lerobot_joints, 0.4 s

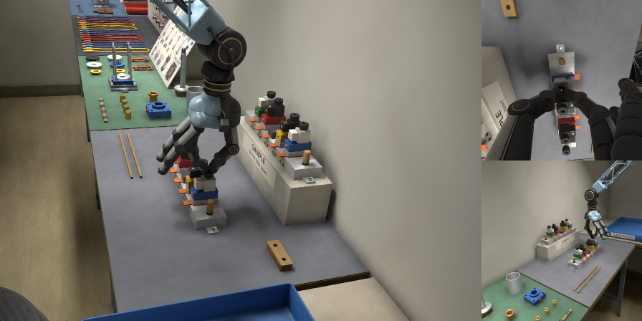R joints 66 45 36 100 -34 49 -164, 567 -442 135, -4 1 -100, -86 50 4, 0, tips 0 -11 175, 30 108 170, 0 12 179, -30 108 170. Torso joints 530. Camera -73 -1199 681, 62 63 -47, 74 -66 9
{"j1.pos": 66.4, "j2.pos": 44.6, "j3.pos": 35.9, "j4.pos": 99.9, "j5.pos": -34.2, "j6.pos": 49.1, "j7.pos": -164.0, "grip.pos": 0, "thumb_x.pos": 0.0, "thumb_y.pos": -11.4, "thumb_z.pos": 175.4, "index_x.pos": 30.3, "index_y.pos": 107.9, "index_z.pos": 169.6, "middle_x.pos": 0.0, "middle_y.pos": 12.1, "middle_z.pos": 178.7, "ring_x.pos": -30.3, "ring_y.pos": 107.8, "ring_z.pos": 169.8, "t1.pos": 530.0}

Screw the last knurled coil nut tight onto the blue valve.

{"j1.pos": 65.1, "j2.pos": 45.2, "j3.pos": 34.1, "j4.pos": 99.8, "j5.pos": -33.3, "j6.pos": 47.9, "j7.pos": -159.0, "grip.pos": 0, "thumb_x.pos": 0.0, "thumb_y.pos": 12.2, "thumb_z.pos": 162.4, "index_x.pos": 30.3, "index_y.pos": 98.8, "index_z.pos": 175.2, "middle_x.pos": 0.0, "middle_y.pos": -26.8, "middle_z.pos": 155.6, "ring_x.pos": -30.3, "ring_y.pos": 98.8, "ring_z.pos": 174.6, "t1.pos": 529.8}
